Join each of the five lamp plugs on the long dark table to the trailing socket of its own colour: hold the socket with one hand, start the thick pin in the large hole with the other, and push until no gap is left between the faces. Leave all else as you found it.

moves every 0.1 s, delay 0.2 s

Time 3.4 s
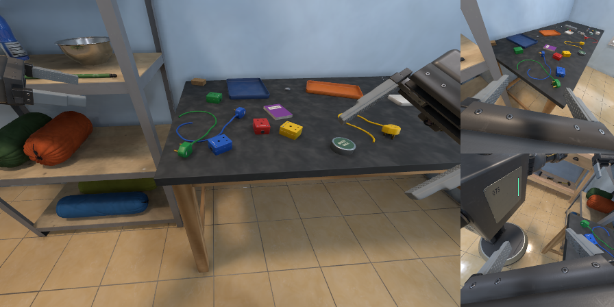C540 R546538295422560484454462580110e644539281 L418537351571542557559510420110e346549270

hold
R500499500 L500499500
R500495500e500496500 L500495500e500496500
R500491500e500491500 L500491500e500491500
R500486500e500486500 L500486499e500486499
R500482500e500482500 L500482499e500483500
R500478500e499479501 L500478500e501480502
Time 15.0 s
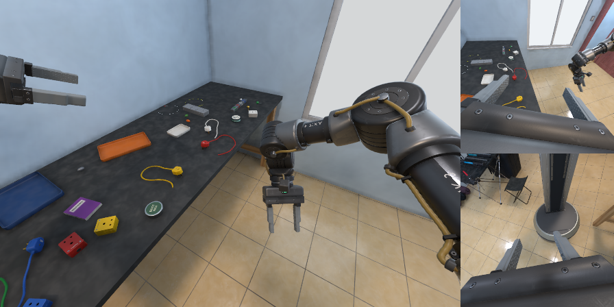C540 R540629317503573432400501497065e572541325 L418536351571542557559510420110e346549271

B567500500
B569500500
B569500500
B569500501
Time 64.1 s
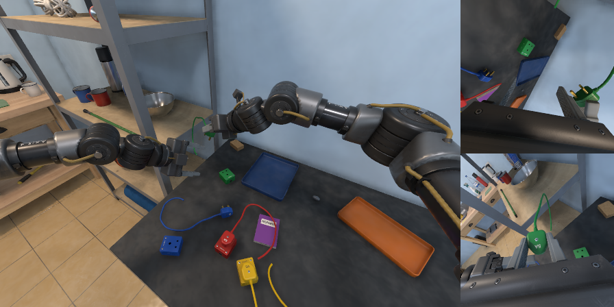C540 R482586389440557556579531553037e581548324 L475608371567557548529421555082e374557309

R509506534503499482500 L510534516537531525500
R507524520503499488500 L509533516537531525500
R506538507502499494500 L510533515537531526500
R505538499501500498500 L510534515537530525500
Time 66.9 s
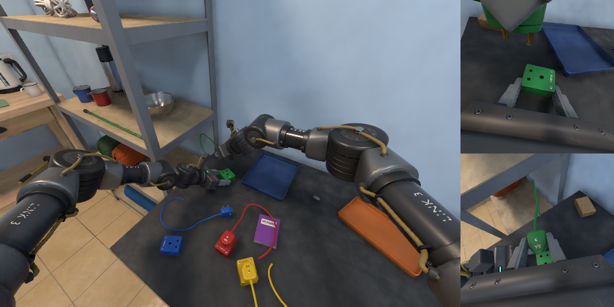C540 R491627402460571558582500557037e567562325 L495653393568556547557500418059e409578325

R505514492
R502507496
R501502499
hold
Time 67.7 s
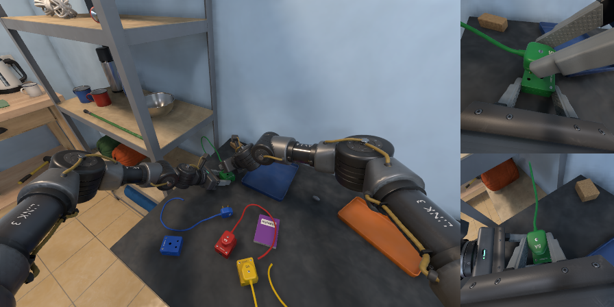C540 R494638397460571558582500557037e572568324 L495653393568556547557500418059e409578325

R500512501
R500508500
hold
hold
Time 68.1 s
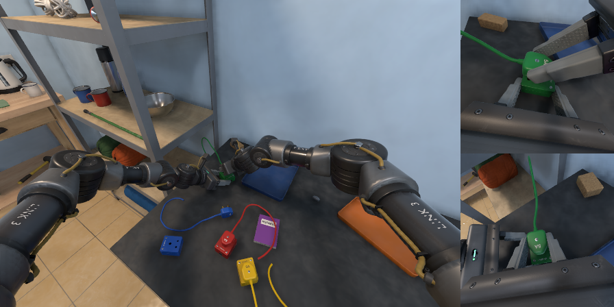C540 R495642397460572557582500557037e571570324 L495653393568556547557500418059e409578325

hold
R500502499
R500505499
R500509499499500500500
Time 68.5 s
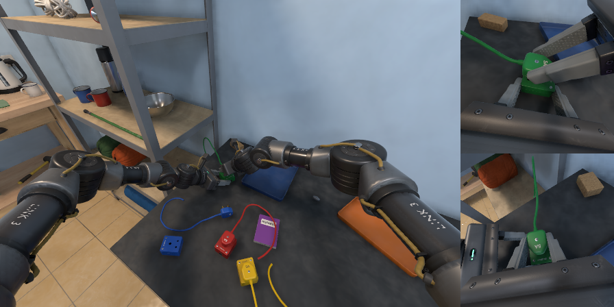C540 R495642397460572557582500557037e570570324 L495653393568556547557500418059e409578325

R500512500
R500515500498500499500
R500518500
R500520499498500498500
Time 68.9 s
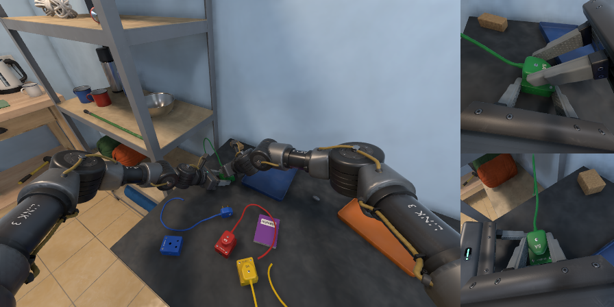C540 R494645398460572557582500557037e570572324 L495654393568556547557500418059e409578325

R500520500
hold
hold
hold
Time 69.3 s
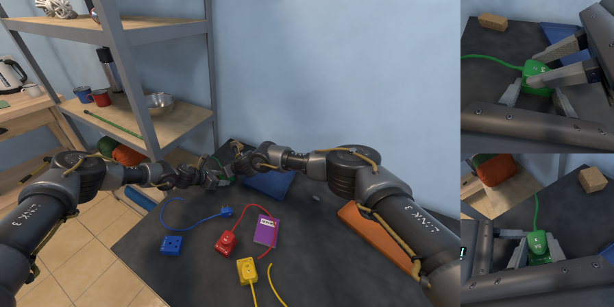C540 R494646398460571558582500557037e569574324 L494654394568556547557500418059e409579326

hold
hold
R500511500498500499500 L501501500500500501500
R500506500 L501503500
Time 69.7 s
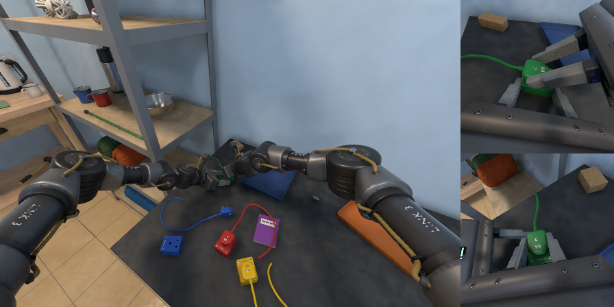C540 R494646398460571558582500557037e569574324 L494654394568556547557500418059e409579326

R500502500499500499500
R499498500500500500500
R499497500
hold
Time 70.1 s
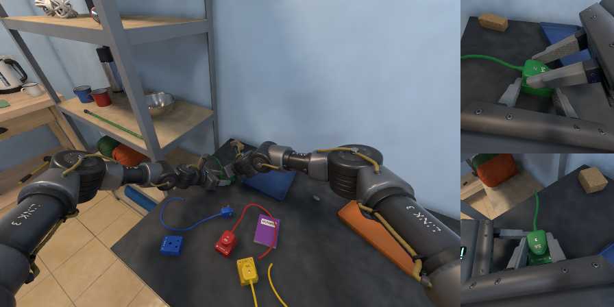C540 R495646398460571558582500557037e570573323 L495653393568556547557500418059e410578325

hold
hold
hold
hold
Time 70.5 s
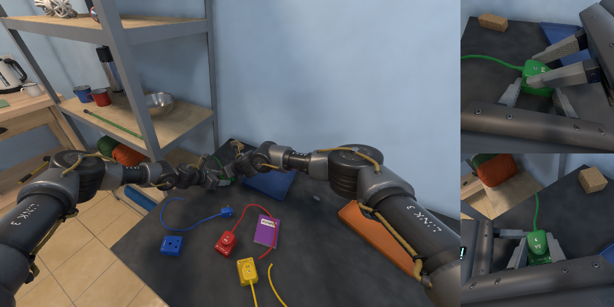C540 R495646397460571558582500557037e570573323 L495653393568556547557500418059e409578325

R499498500 L500502500
R499500500500500500516 L500501500500500501521
hold
L501500500500500500500
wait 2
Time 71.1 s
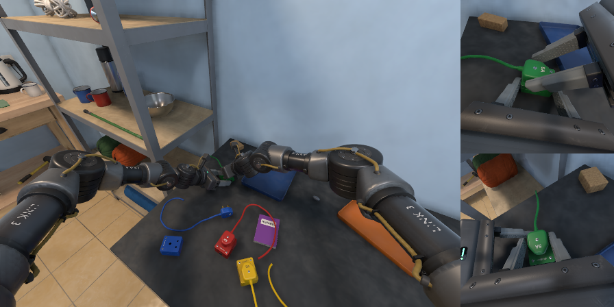C540 R494646397460571558582500557053e570573323 L495654393568556547557500418072e409578325

L500500500
R501499499 L499499500
R503493495 L495495497
R507486490 L490488492
R515476482 L483480485497499501500
R523470474500501500517 L481475479493496502474
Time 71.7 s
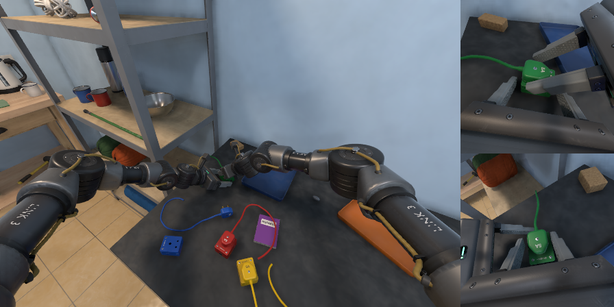C540 R495645396460571558582500557053e571573323 L494653392568556547557500418080e409578324

R534472467500502500500 L489479473482489503500
R543476462500503500500 L499487467471482506500e504464507
R550482460500504500500e556482485 L508494463464474509500e526463514
R552485459500504501500 L512498461462469512500e544466517
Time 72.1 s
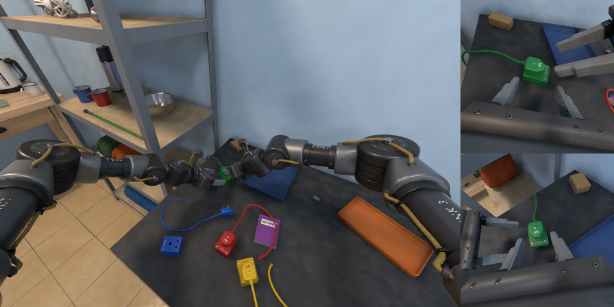C540 R503635387461571559583499556058e586566322 L488645385564563545563492422065e400568323

R553485458500504501500 L513498460463465514500e556472517
R552486457499505500500 L511498460466462517500
R552485457500505500500 L511496460470461519500
R551488458500504500500 L510497461474462520500
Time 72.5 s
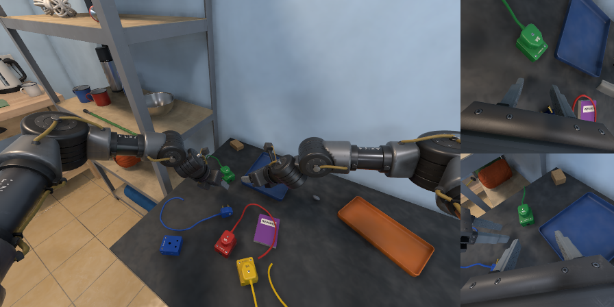C540 R523628370464570561586500551070e608559314 L491643369538588527589473463054e413555329

R546488463500504500500 L508496470481471517500e557491501
R538490470500503500500 L506497480488481512500e543491498
R523494481500502500500 L502499490494490507500
R510498491
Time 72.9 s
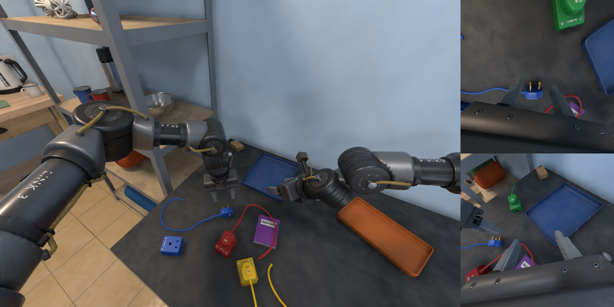C540 R543622354467570564589500546070e627555302 L495642355506600504598493517054e437551331

hold
hold
R500500500
hold
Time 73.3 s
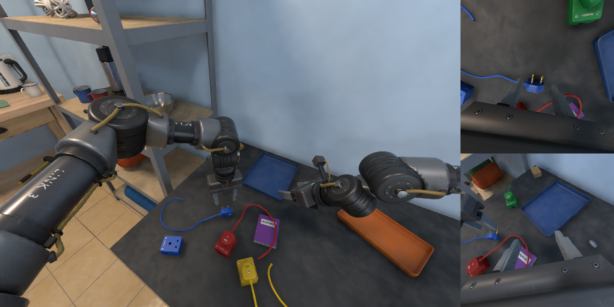C540 R550620349468569565590500544070e633554296 L495641353500600500597500526054e444549331

hold
hold
L500509500
L500518500501499500500
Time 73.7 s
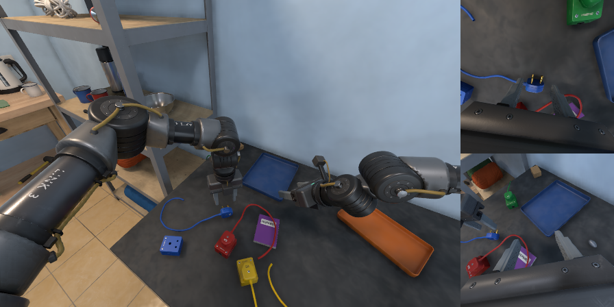C540 R550620349468570564590500544070e633554296 L495642353500600499597500526054e444549331

L500527500
L500530500500499500500
L500525499500499500500
L500517500
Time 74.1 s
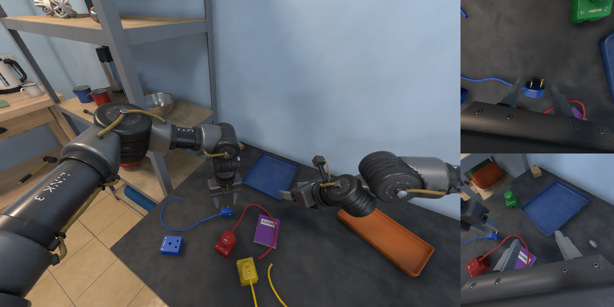C540 R550620349468570564590500544070e633554296 L495648353500600500596500527054e445553331

L500508500
hold
hold
L500500499500500500460
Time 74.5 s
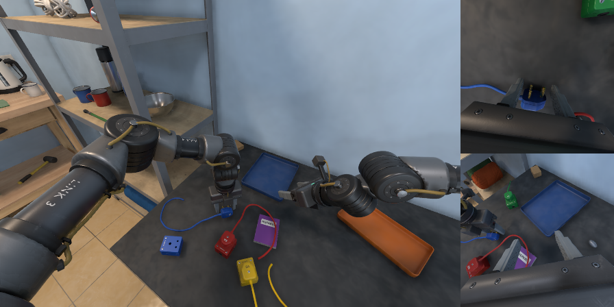C540 R550620349468570564590500544070e633554296 L496655353500600500596500528054e446559330

L500500500500500500460
L500500500500500500460
L500500500500500500460
L500500499500500500463
hold
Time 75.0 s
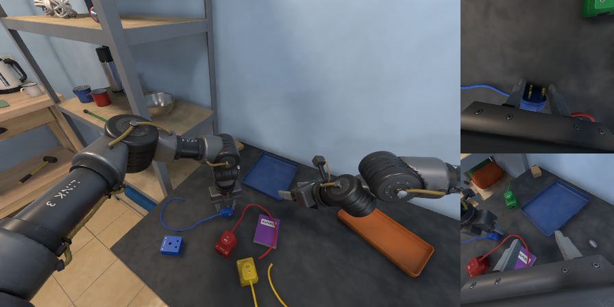C540 R550620349468570564590500544070e633554296 L496656353500600500596500528037e446559330

hold
hold
R495497499498500502494 L500491500
R488493499497500505500 L499480501
R479488499495500509500 L496463502500498499500
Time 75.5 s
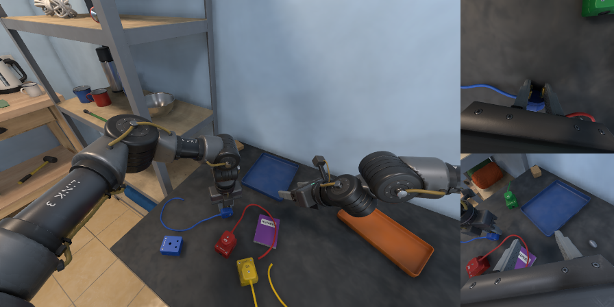C540 R550620349468570564590500544070e633554296 L496656352500600500596500528027e446559331

R472485498493500513500 L492450501500496498500
R466482498491499515500e492492508 L489438503500493498500e479450498
R465481498491499515500 L487434503500491497500e479446495
R466480498491499514500 L486435503500489496500e475450492
